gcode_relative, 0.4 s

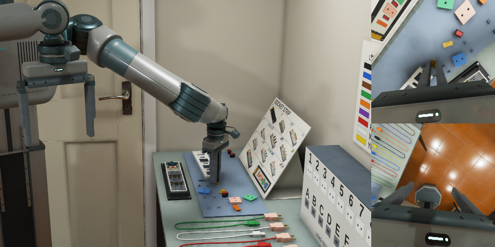R 626 -14 434, 0 0 -100, 0 -100 0, 128. L 200 676 25, 0 0 -100, 51 -86 0, 15. Base. Camera 1716 -318 803, -83 47 -30, 49 87 1

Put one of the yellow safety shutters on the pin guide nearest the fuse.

T2 G91 G1 X-0.3 Y0.2 Z-0.6
